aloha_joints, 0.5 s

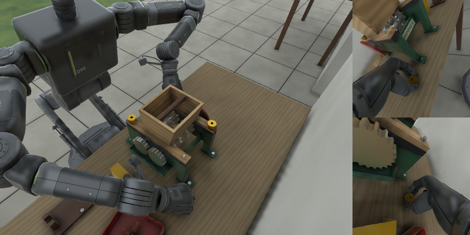R joints 97 33 -95 64 113 -52 -38, 653 -153 796, 0 0 -100, 50 87 0, 19, tips 15 29 124, 24 62 125, 6 63 125, -10 40 64, -21 40 58. L joints 96 66 -99 142 52 -55 47, 372 148 795, 0 0 -100, -77 64 0, 19, tips 15 -29 124, 24 -64 125, 6 -63 126, -10 -40 64, -21 -39 57. Torso joints 176. Base. Camera 781 -344 1455, -39 53 -76, 78 62 3
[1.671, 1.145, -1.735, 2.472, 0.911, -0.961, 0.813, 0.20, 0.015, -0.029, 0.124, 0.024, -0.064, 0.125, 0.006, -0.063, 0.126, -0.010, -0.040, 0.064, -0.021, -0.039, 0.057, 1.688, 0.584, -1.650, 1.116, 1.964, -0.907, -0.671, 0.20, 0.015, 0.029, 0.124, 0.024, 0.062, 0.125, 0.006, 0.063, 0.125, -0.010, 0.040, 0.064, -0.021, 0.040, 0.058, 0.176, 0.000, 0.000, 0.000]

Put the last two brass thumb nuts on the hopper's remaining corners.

[1.894, 1.153, -1.577, 2.485, 1.289, -1.097, 0.743, 0.05, 0.017, -0.050, 0.117, 0.022, -0.052, 0.121, 0.005, -0.051, 0.121, -0.010, -0.040, 0.060, -0.021, -0.040, 0.053, 1.773, 0.593, -1.648, 1.133, 1.983, -0.974, -0.632, 0.04, 0.017, 0.049, 0.117, 0.022, 0.050, 0.122, 0.006, 0.052, 0.121, -0.010, 0.040, 0.059, -0.021, 0.040, 0.054, 0.176, 0.000, 0.000, 0.000]
